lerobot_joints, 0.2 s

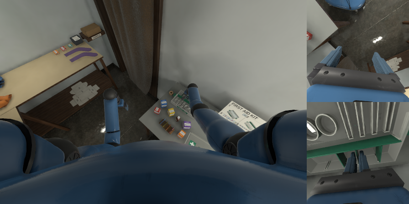R joints 14 33 35 -7 -58 34, 608 -368 38, 15 -15 -98, 69 72 -1, 13. L joints 5 0 112 0 -110 -5, 435 247 196, 4 1 -100, 0 100 1, 94. Torso joints 831. Base. Camera 95 -2 938, 47 -1 -88, -3 -100 0
{"right_j1.pos": 13.6, "right_j2.pos": 33.1, "right_j3.pos": 34.6, "right_j4.pos": -7.5, "right_j5.pos": -57.6, "right_j6.pos": 33.6, "right_grip.pos": 14, "left_j1.pos": 4.8, "left_j2.pos": 0.4, "left_j3.pos": 111.8, "left_j4.pos": -0.2, "left_j5.pos": -110.1, "left_j6.pos": -4.9, "left_grip.pos": 100, "t1.pos": 831.3, "forward.pos": 0.0, "left.pos": 0.0, "turn_left.pos": 0.0}

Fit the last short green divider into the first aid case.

{"right_j1.pos": 13.6, "right_j2.pos": 31.7, "right_j3.pos": 38.2, "right_j4.pos": -7.3, "right_j5.pos": -59.8, "right_j6.pos": 33.3, "right_grip.pos": 14, "left_j1.pos": 4.8, "left_j2.pos": 0.4, "left_j3.pos": 111.9, "left_j4.pos": -0.2, "left_j5.pos": -110.1, "left_j6.pos": -4.9, "left_grip.pos": 100, "t1.pos": 831.3, "forward.pos": -0.1, "left.pos": 0.0, "turn_left.pos": 0.0}
